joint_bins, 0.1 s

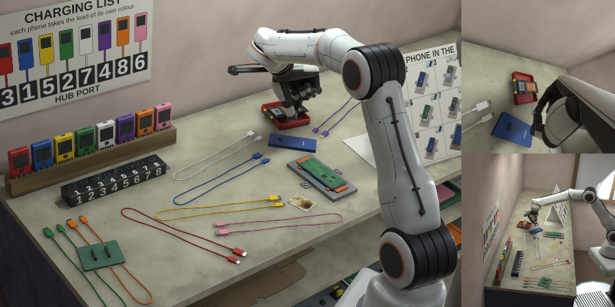R joints 32 35 81 -66 68 43, 551 -476 68, -34 -8 -94, 24 -97 0, 0, tips 25 55 154, 27 75 157, 9 62 97, -14 58 87, -31 57 79. Torso joints 422. Camera -144 1156 1139, 39 -72 -57, -85 -52 8

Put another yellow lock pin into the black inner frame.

131 131 123 131 121 113 0 128 128 128 128 128 128 128 128 128 128 128 128 128 128 128 128
